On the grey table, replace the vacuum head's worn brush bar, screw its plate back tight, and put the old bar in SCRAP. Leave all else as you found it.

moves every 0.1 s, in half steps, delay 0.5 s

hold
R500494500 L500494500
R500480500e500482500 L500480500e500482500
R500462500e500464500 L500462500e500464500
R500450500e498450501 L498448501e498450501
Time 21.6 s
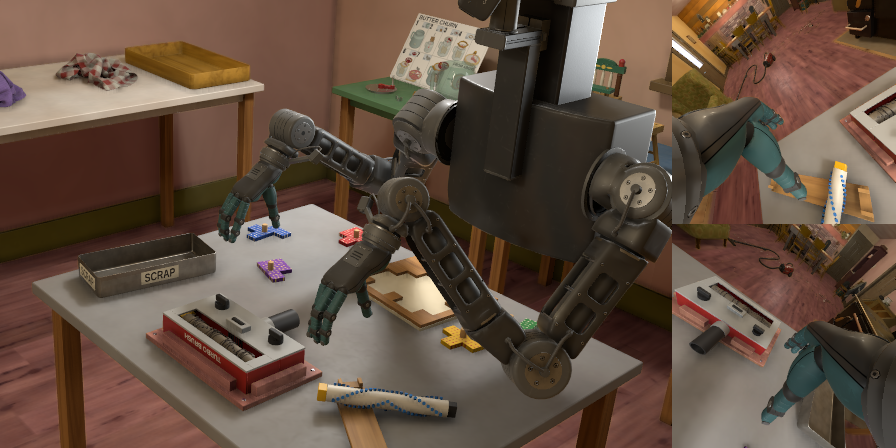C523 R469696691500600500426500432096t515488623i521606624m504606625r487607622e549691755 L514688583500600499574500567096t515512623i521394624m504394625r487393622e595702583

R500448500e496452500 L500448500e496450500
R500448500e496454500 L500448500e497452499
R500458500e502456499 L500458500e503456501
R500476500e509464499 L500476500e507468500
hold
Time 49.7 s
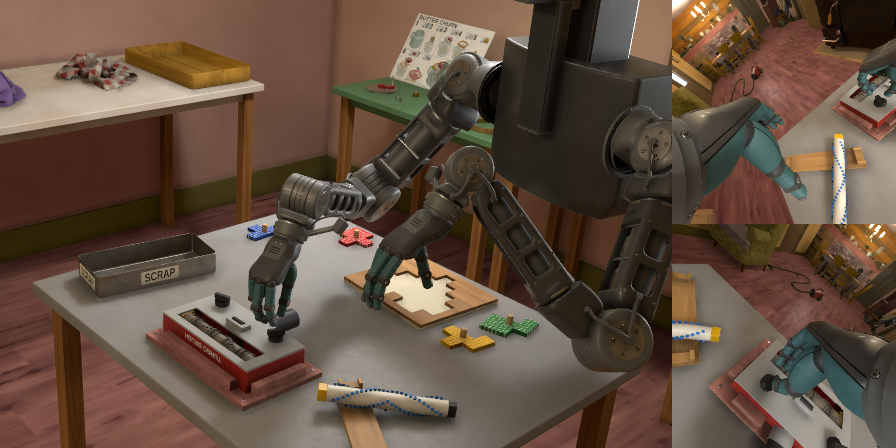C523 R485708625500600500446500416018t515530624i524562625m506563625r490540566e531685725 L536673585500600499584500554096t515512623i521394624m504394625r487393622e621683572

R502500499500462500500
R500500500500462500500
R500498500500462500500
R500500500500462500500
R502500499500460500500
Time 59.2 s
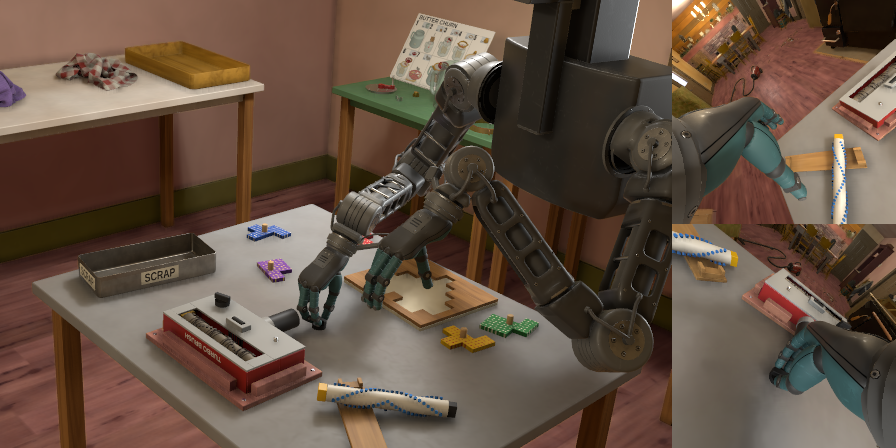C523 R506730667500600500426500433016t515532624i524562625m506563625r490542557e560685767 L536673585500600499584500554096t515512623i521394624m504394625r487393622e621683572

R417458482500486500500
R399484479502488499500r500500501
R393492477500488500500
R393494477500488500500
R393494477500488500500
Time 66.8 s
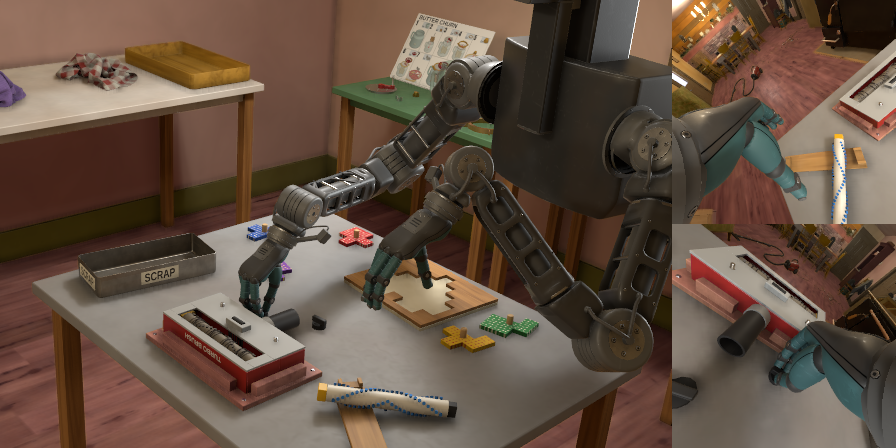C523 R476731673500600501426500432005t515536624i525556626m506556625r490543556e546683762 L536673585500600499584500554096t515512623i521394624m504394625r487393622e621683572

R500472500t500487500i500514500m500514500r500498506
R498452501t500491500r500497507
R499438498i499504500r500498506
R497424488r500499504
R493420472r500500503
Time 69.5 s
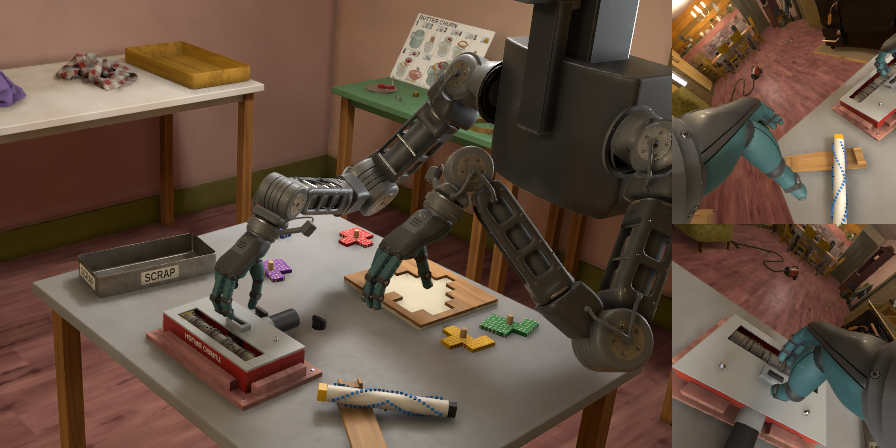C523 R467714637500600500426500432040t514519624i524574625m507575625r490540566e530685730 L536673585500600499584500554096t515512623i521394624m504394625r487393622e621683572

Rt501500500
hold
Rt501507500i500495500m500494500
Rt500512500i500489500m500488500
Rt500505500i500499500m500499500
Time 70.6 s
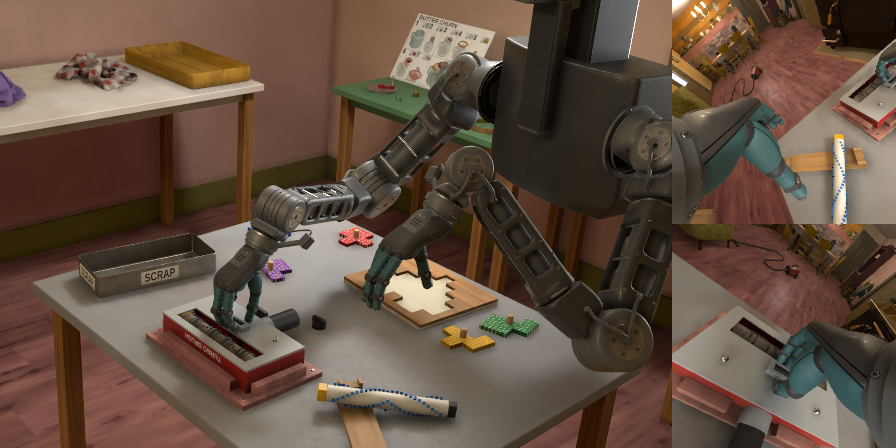C523 R467719637500600500426500432026t515527624i523568625m506568625r490540565e531685730 L536673585500600499584500554096t515512623i521394624m504394625r487393622e621683572

Rr500500497
Rt504535482i498481493
Rt504533484i498482494m499483493r500501497
R500494500t503530486i498484495m499485494
R500482500t503529487i497485495r500501498
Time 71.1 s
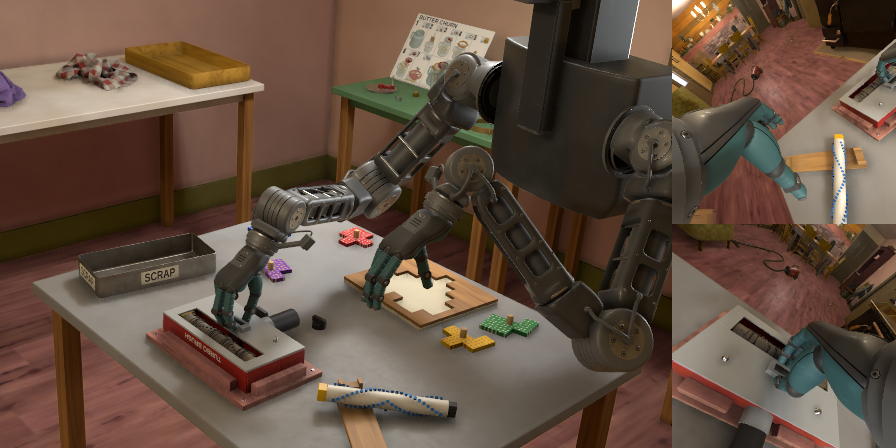C523 R467719637500600500426500432017t516533623i523565624m507565624r490540561e531686731 L536673585500600499584500554096t515512623i521394624m504394625r487393622e621683572

R500470500t503527488i497486495m498486494r500501499
R500466500t502525490i498486496m498487495r500501499
R500474500t502524490i498487496r500502499
R500486500
Rt502523491m500488496
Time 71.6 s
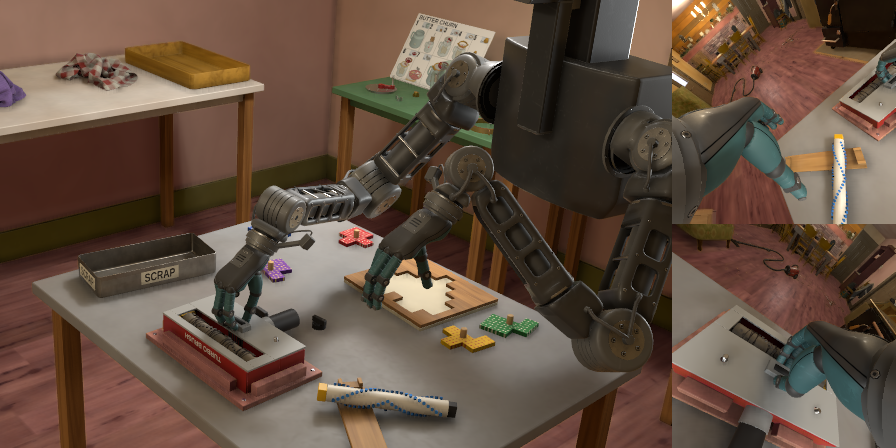C523 R468718637500600500426500433017t516533623i524565625m507565624r490541557e531685731 L536673585500600499584500554096t515512623i521394624m504394625r487393622e621683572

Rt502524490m500488495
Rt502526489i499485495m500487494
hold
hold
R516500500500496500500
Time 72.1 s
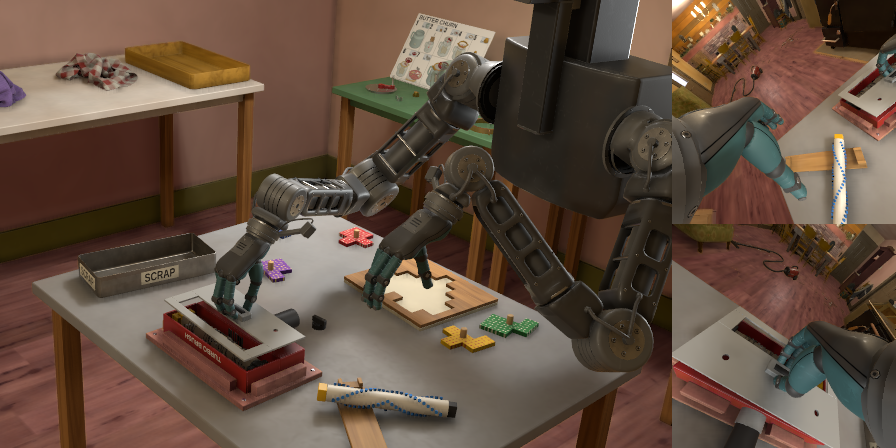C523 R468713637500600500426500432018t516533623i523565625m506565624r490544556e530684730 L536673585500600499584500554096t515512623i521394624m504394625r487393622e621683572

R535500500500492500500
R565500503500486500500
R587500506500482500500
R604500506498478501500
R611500506498476501500
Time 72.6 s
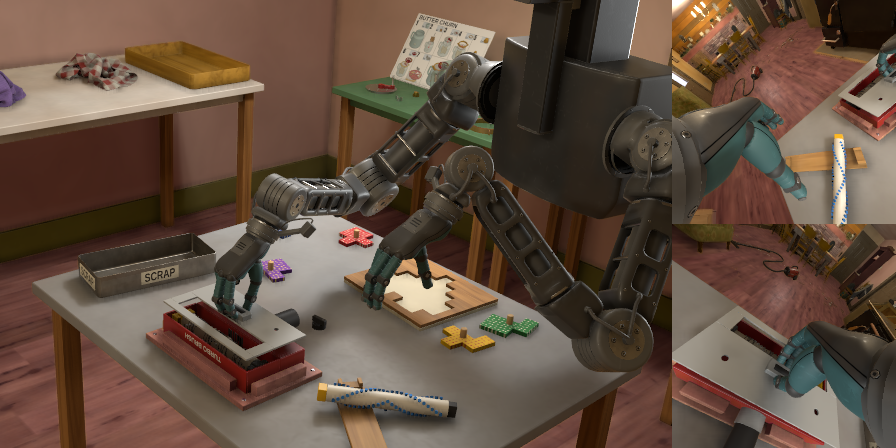C523 R468712637500600500427500432018t516533623i523565625m507565624r490544556e530684731 L536673585500600499584500554096t515512623i521394624m504394625r487393622e621683572

R612500505500474500500
R612500505499476498500
R614500504499476498500
R615500506499476498500
R614498507500474500500
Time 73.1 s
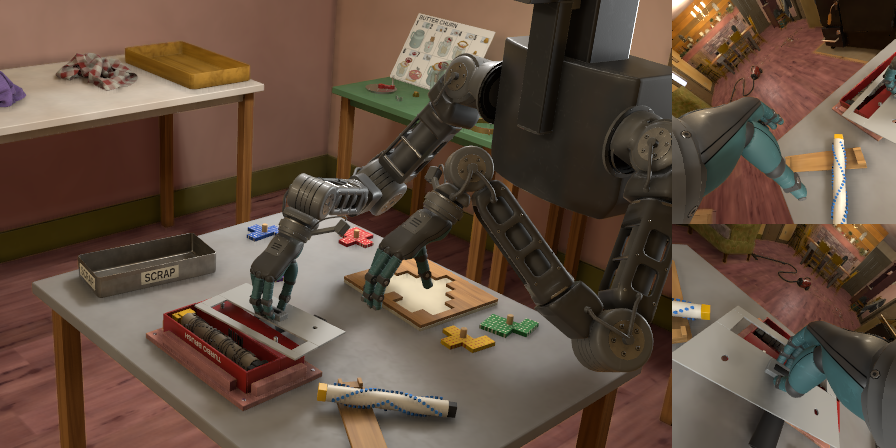C523 R489713639499600499438499421018t516533623i523565625m507565624r490544556e537687740 L536673585500600500584500554096t515512623i521394624m504394625r487393622e621683572

R611498506500476500500
R612500505500476500500t502525490m499487495
R607506504499476498500
R581526503497482499500
R550548503500488500500
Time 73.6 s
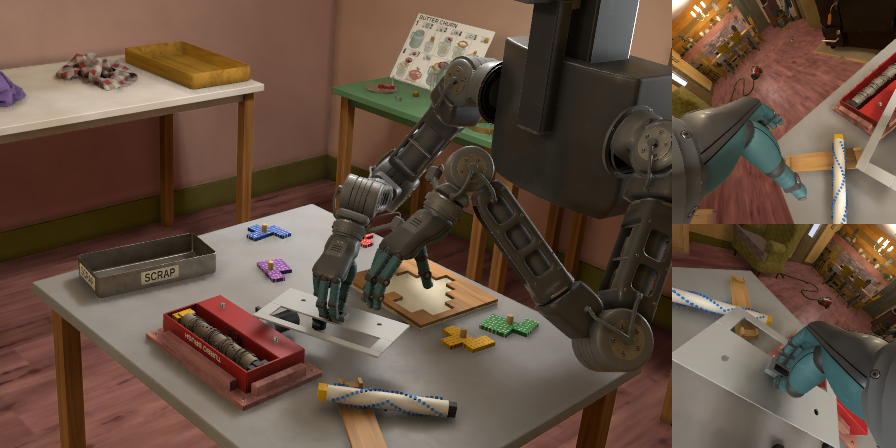C523 R518712641499600498457498410018t516533623i523565625m507565624r490544556e544688749 L536673585500600500584500554096t515512623i521394624m504394625r487393622e621683572

R523566500
R506570499t502524490i498487496
R497562499
R498548501
R498534501
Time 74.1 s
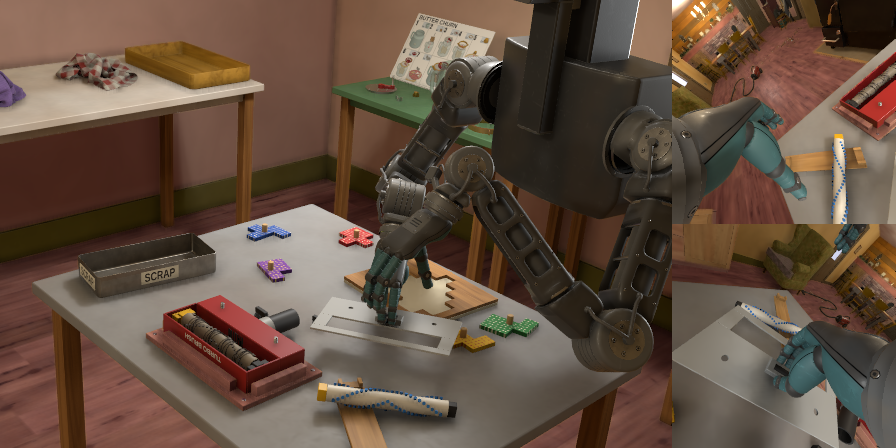C523 R540717642499600498472498404018t516532623i523565625m507565624r490544556e551689755 L536673585500600500584500554096t515512623i521394624m504394625r487393622e621683572

R499526498t502525489i499486495
R499516498
R500506500
hold
Rt502526489i498486495m499486494
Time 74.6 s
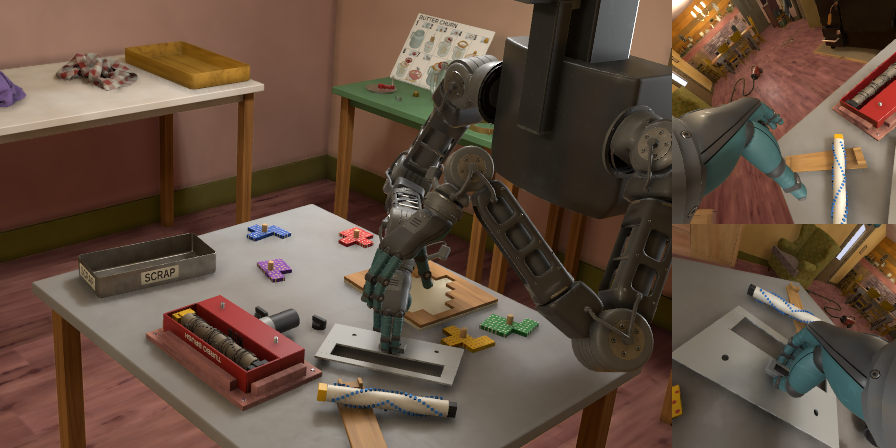C523 R541731642499600498473498404018t516532623i523565625m506565624r490544556e554689756 L536673585500600499584500554096t515512623i521394624m504394625r487393622e621683572

hold
Rt501514495i499493498m499493497
R500498500t501500500i501500500m501500500
Rt500498500i500502500m500502500
R500498500t500496500i500504500m500504500
R500490500t499494500i500506500m500506500r500499502
R500474500t499493500r500499505
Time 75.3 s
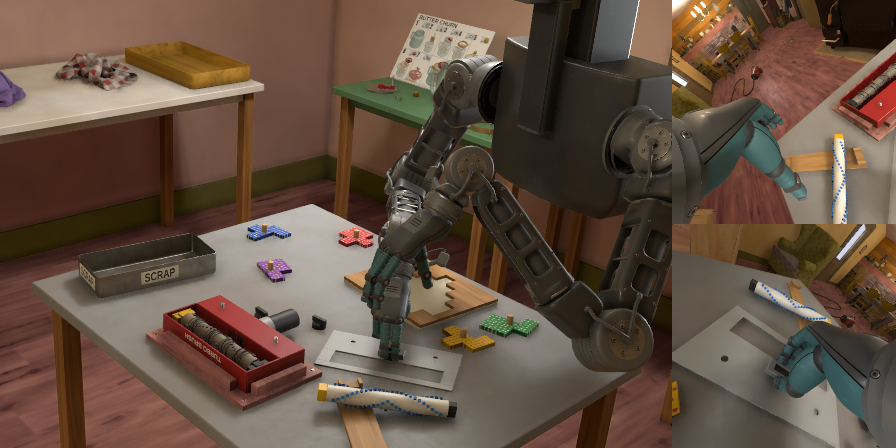C523 R541733642499600498473498404018t516532623i524565625m506565624r490544556e555690756 L536673585500600499584500554096t515512623i521394624m504394625r487393622e621683572

R498454501498502501500t499495501i500502501m500502501r500499505
R498438501498504501500t500497501r500499505
R491424501498508501500r500499505
R476412495498514501500r500499504
R448424491498520501500r500499503
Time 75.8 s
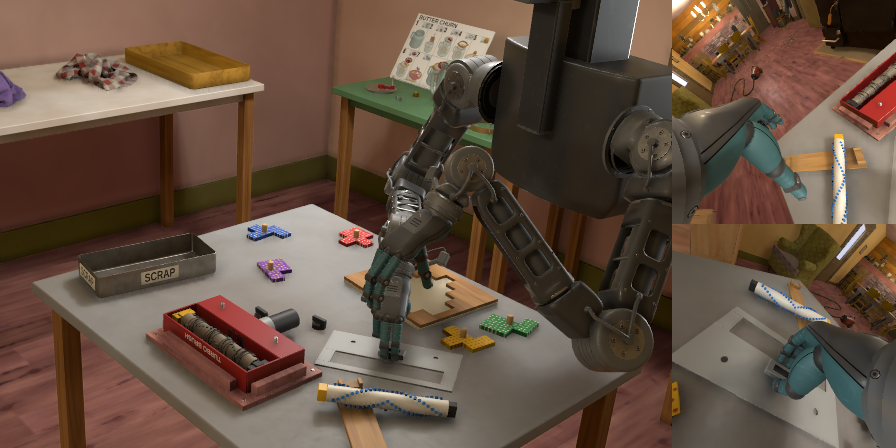C523 R541732642499600498473498404029t515526623i524570625m507570625r490543557e554689756 L536673585500600499584500554096t515512623i521394624m504394625r487393622e621683572

R417454486498520501500
R395482483497520502500
R387492481497518502500
R386496480497518502500
R386496480497518502500
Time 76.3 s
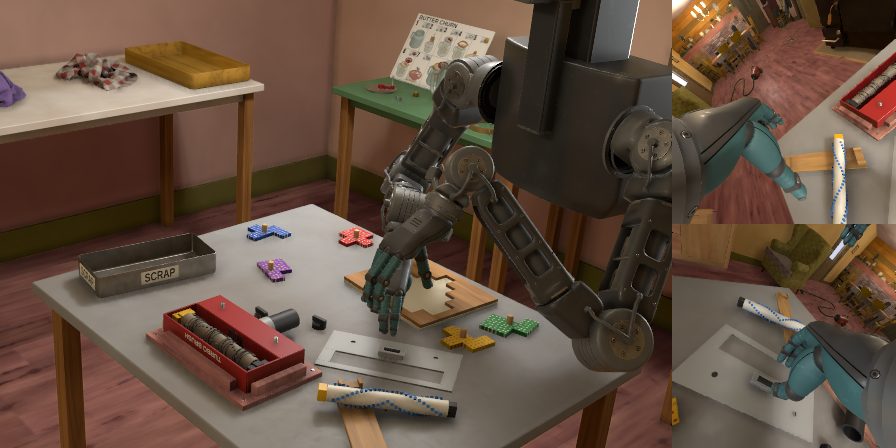C523 R538714642498600496466496406034t515522624i524571626m506571626r490541565e551690753 L536673585500600500584500554096t515512623i521394624m504394625r487393622e621683572

R387496481497518502500
R387494481497518502500
R387494481498518504500
R387494481498518504500
R388494480498518504500
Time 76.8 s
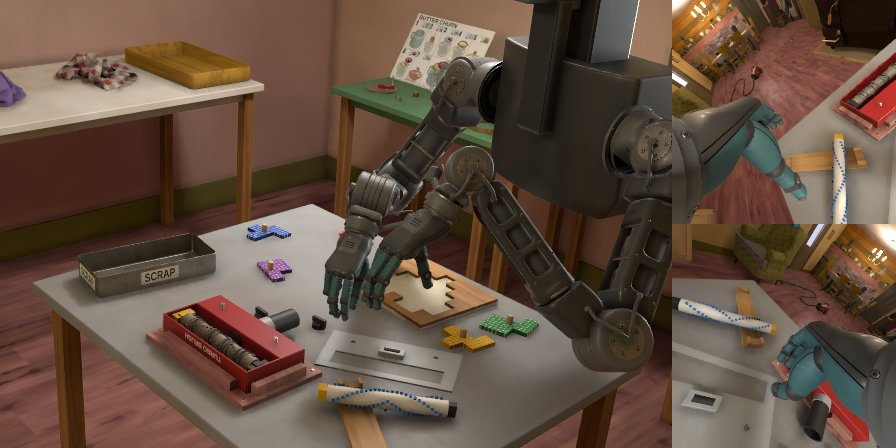C523 R512710637496600494451493413034t515522624i524571626m506571626r490541566e543689744 L536673585500600499584500554096t515512623i521394624m504394625r487393622e621683572

R388494480497518502500
R391494481497518502500
R394496482497518502500
R412496485498516504500
R436498489499512503500
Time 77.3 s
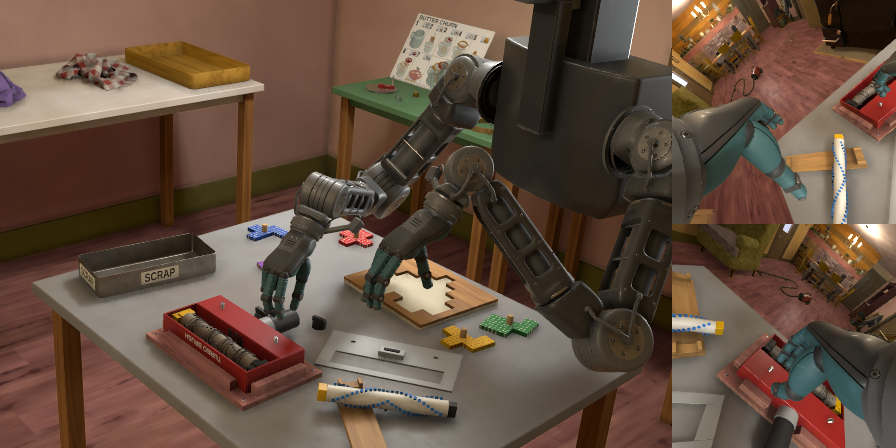C523 R483708631494600493439491422034t515522624i524571626m506571626r490541566e534687733 L536673585500600499584500554096t515512623i521394624m504394625r487393622e621683572

R464498494
R485500498498502501500
hold
hold
hold
